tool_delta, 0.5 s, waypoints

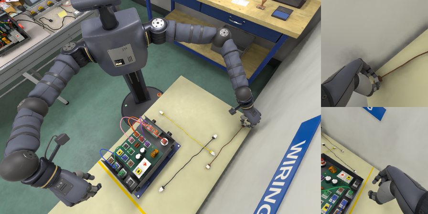R -275 554 -12, 8 99 7, 78 -2 -63, 11, tips 15 28 124, 15 65 126, 7 44 74, -10 41 66, -21 39 60. L 422 845 280, 4 100 -4, -69 5 72, 4, tips 15 -33 123, 16 -59 124, 7 -45 63, -10 -42 56, -22 -42 51. Base. Camera 862, -7 90 43, 100 8 0

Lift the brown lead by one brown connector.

R480492498501520505499t500500500i500500500m500500500r500500500l500500500 L537492442504503510496t501491497i501508497m500500500r500500500l500500500 B500500500
